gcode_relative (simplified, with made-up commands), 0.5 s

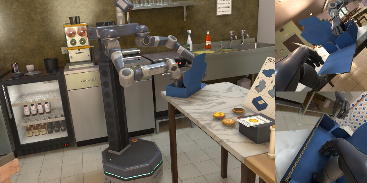R 484 -14 837, 1 0 -100, 13 99 0, 58, tips 15 10 124, 21 83 125, 4 83 125, -13 83 121, -27 85 109. L 519 293 854, 26 -55 -80, -33 72 -60, 31, tips 15 -26 124, 21 -71 125, 4 -72 125, -13 -74 122, -28 -76 110. Base. Camera 1131 -1536 1335, -53 80 -28, 85 53 -8

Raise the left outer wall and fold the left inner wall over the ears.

T1 G91 G1 X0.1 Y0.4 Z-0.1 A0.0 B0.0 C0.0 S57.4
T1 M100 (index) -1.4 -0.2 -0.1
T2 G91 G1 X-4.0 Y-29.0 Z-25.9 A-5.7 B-2.7 C0.1 S36.1
T2 M100 (thumb) -0.7 0.6 1.1
